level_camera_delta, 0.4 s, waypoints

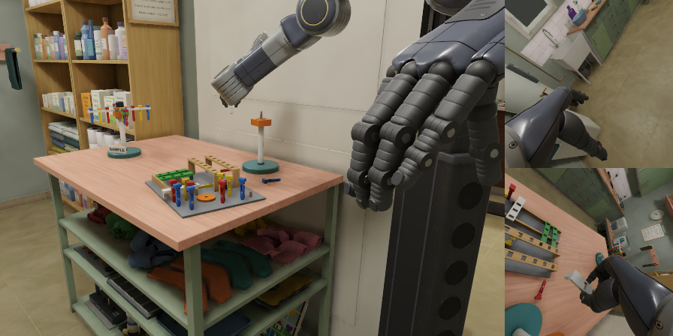R -77 156 1341, -4 94 34, -99 0 -11, 8, tips 15 31 124, 15 62 125, 7 45 63, -10 43 56, -22 41 51. L 135 86 267, 0 100 0, 96 0 27, 96, tips 15 12 123, 21 -106 124, 4 -106 125, -13 -107 122, -28 -104 102. Base. Camera 1215, 0 28 96, 100 0 0

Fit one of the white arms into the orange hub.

R564472580500460500492t501513497i502487496m500499500r500500500l501499501 L500500500 B500500500
